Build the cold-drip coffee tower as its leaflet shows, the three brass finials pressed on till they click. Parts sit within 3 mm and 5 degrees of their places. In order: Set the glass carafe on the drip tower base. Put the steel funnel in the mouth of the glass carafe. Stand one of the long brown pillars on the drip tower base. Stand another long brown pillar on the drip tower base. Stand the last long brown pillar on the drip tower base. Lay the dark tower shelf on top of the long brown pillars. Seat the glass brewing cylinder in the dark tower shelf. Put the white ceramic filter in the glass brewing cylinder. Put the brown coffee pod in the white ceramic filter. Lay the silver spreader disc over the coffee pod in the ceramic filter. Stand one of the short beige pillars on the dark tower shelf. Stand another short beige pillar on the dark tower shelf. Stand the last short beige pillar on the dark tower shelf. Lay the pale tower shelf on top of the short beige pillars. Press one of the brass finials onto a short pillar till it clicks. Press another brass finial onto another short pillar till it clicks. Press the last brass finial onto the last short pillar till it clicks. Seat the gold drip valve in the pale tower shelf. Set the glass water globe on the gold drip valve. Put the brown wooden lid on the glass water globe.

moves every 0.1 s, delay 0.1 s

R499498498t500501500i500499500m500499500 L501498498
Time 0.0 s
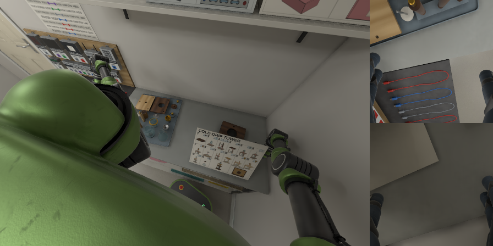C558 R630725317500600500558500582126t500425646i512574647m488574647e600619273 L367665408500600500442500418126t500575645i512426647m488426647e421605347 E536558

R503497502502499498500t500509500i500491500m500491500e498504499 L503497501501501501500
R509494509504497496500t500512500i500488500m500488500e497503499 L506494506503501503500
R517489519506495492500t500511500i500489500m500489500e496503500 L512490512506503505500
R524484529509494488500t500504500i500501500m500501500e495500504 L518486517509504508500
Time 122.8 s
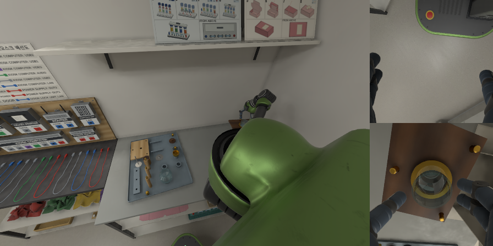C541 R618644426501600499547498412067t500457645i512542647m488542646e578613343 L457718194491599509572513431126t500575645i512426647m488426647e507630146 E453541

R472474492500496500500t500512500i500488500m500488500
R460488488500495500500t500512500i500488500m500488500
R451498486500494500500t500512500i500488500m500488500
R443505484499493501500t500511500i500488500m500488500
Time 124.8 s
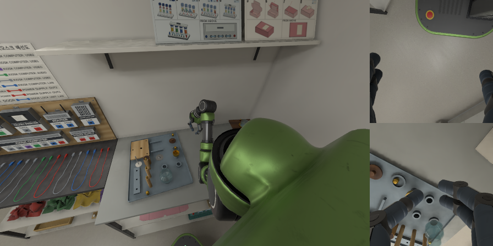C541 R516650399501600500580499440020t500481646i512517647m488518647e531649323 L457718195491599509572513431126t500575645i512426647m488426647e507630146 E453541

R436508482500492501500
R436508482500492501500
R436508481500492500500
R436507481500492500500
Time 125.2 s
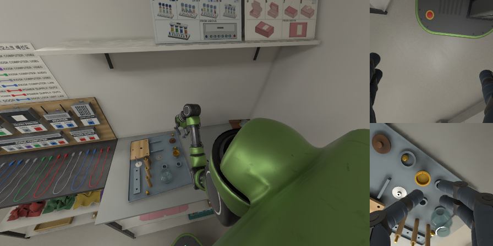C541 R494653394501600500585499448020t500481646i512517647m488518647e523651319 L457718195491599509572513431126t500575645i512426647m488426647e507630146 E453541

R436507481500493500500
R436507482500493501500
R437508482500492501500
R437508482500492501500
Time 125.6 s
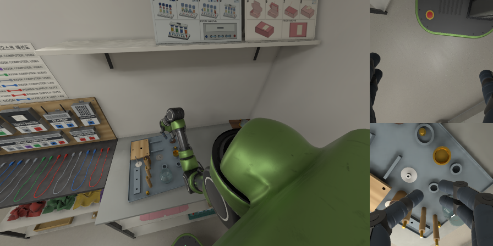C541 R471656388501600499590499456020t500481646i512517647m488518647e514651317 L457718195491599509572513431126t500575645i512426647m488426647e507630146 E453541

R437508481500492501500
R436507481501492501500
R436507481501492501500
R437507482501492501500
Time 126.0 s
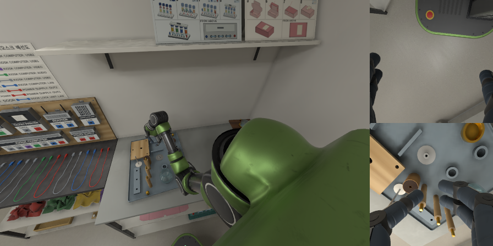C541 R448659381501600500594499465020t500481646i512518647m488518647e505649315 L457718195491599509572512431126t500575645i512426647m488426647e507630146 E453541

R437508482500492501500
R440509482500493501500
R444510484500493501500
R454517486500494501500
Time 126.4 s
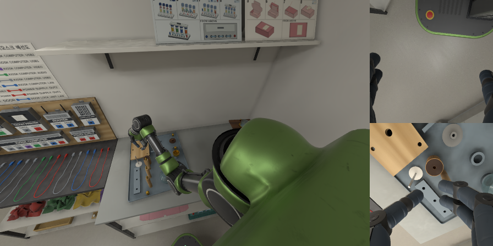C541 R427662376501600500596499473020t500481646i512518647m488518647e496645315 L457719195491599509572512431126t500575645i512426647m488426647e507630146 E453541

R465527489500495501500
R478532493
R490531496501498501500
R497522498
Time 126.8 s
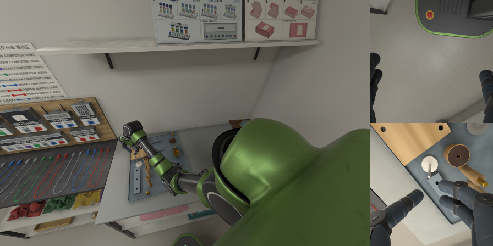C541 R413672373501600500598499479020t500481646i512518647m488518647e490644314 L455718195491599509572512432126t500575645i512426647m488426647e506629147 E453541

R500512499
hold
hold
hold
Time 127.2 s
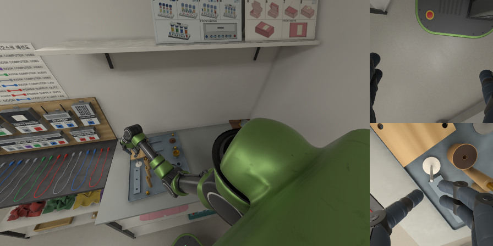C541 R417676373500600500598500478020t500481646i512518647m488518647e494646312 L457719195491599509572512431126t500575645i512426647m488426647e507630146 E453541

hold
hold
R502499499
R503499499
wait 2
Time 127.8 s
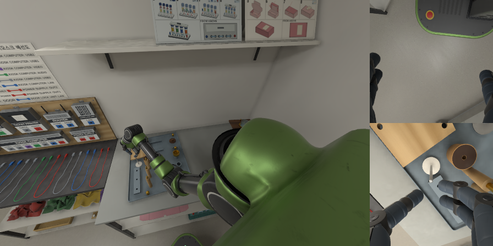C541 R413675373500600500598500479020t500481646i512518647m488518647e491645313 L455718195491599508572512432126t500575645i512426647m488426647e506629147 E453541

hold
R501507500
R501514500
R501521499
R501521499
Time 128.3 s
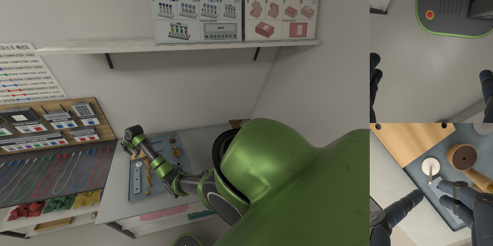C541 R413678373500600500598500479020t500481646i512518647m488518647e491646312 L455718195491599508572512432126t500575645i512426647m488426647e506629147 E453541

R501519499
R500515500
R501509499
R501504499
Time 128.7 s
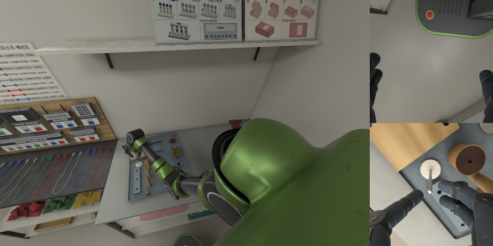C541 R413685373500600500598500479020t500481646i512518647m488518647e492647311 L455718195491599508572512432126t500575645i512426647m488426647e506629147 E453541

hold
Rt500505500i500496500m500496500
Ri500495500m500495500
Rt500505500i500495500m500495500
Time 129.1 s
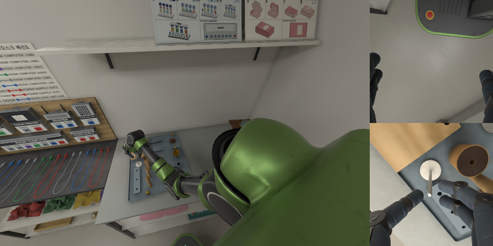C541 R413686373500600500598500479017t500483646i512516647m488516647e492647311 L455718195491599508572512432126t500575645i512426647m488426647e506629147 E453541

Rt500505500i500495500m500495500
Rt500505500i500495500m500495500
Rt500505500i500495500m500495500
Rt500505500i500494500m500495500
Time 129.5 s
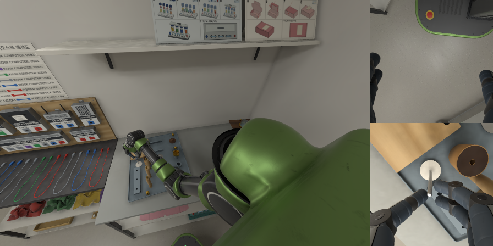C541 R413686373500600500598500479005t500489646i512510647m488511647e492647311 L455718195491599508572512432126t500575645i512426647m488426647e506629147 E453541

Rt500505500i500494500m500495500
Rt500502499i500498499m500499499
Rt500504498i500497498m500498499
hold
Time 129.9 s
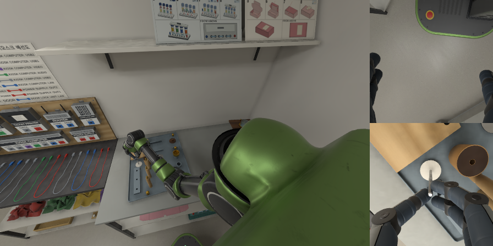C541 R413686373500600500598500479000t500491646i512508647m488506646e492647311 L455718195491599508572512432126t500575645i512426647m488426647e506629147 E453541

Rt500506498i500494498m500497499
Rt500505498
hold
R500497499
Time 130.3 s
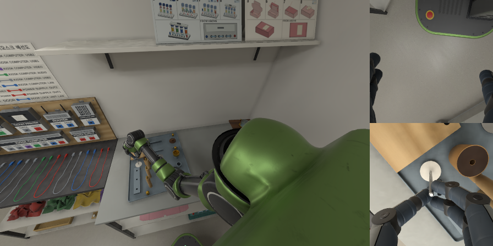C541 R413686373500600500598500479000t500493645i512508647m488504646e493647311 L455718195491599508572512432126t500575645i512426647m488426647e506629147 E453541

R500489499
R500477500
R501461500
R503449501
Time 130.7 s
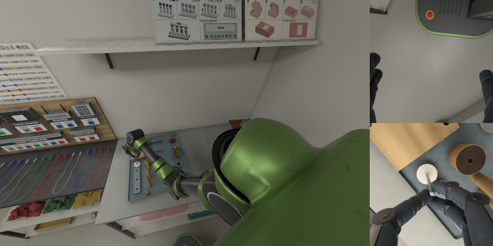C541 R413681373500600500598500479000t500493645i512508647m488504645e492646312 L455718195491599508572512432126t500575645i512426647m488426647e506629146 E453541

R509440503500501500500
R516438506499503500500
R527442511499505499500
R536448516499506499500
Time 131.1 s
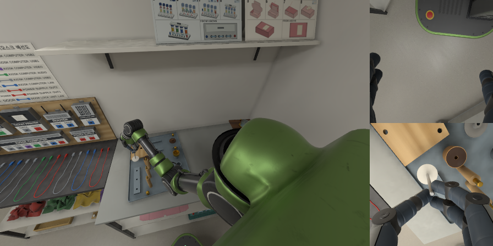C541 R417661374499600500597501477000t500493645i512508647m488504645e489643317 L455718195491599509572512432126t500575645i512426647m488426647e506629147 E453541

R546459521500506499500t500503499
R553469524500507500500
R558478525500507500500
R560483526500507499500
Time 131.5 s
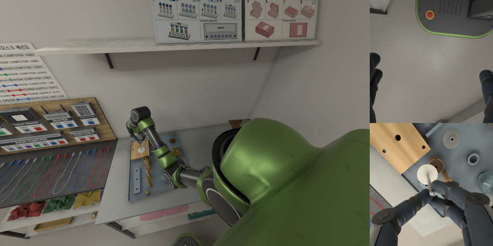C541 R433647382500600500595501470000t500493645i512508647m488504645e494642322 L455718195491599509572512432126t500575645i512426647m488426647e506629146 E453541

R560486526500507499500
R559487526500507499500
R560487526500507499500
R560486526500506499500i500493497
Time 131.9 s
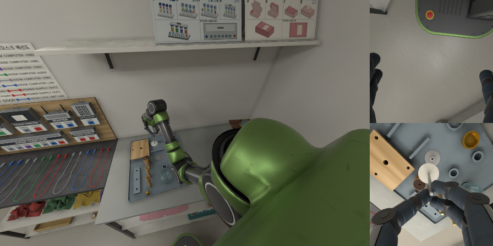C541 R457643391500600500592500461000t500493645i512508647m488504645e506642327 L457718195491599509572512431126t500575645i512426647m488426647e507630146 E453541

R560486526500506499500
R560486525500507500500
R561487524502507501500
R561486522505507501500
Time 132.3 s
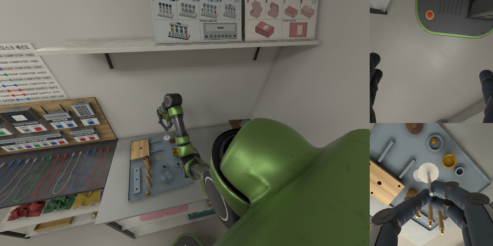C541 R479638400500600500589500453000t500493645i512508647m488504645e515641333 L457718195491599509572512431126t500575645i512426647m488426647e507630146 E453541

R562486521506507501500
R562486519507507501500
R563487518506507500500
R562487517506507500500
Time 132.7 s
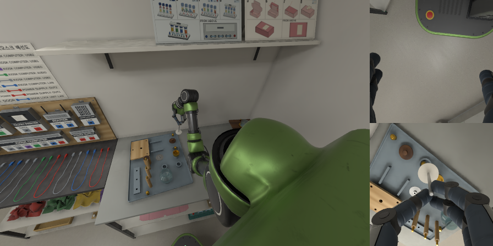C541 R500634408499600507584505446000t500493645i512508647m488504645e525640335 L457718195491599509572513431126t500575645i512426647m488426647e507630146 E453541

R563486516505507499500
R563486515505507499500
R563486513505507499500
R563486512505507499500
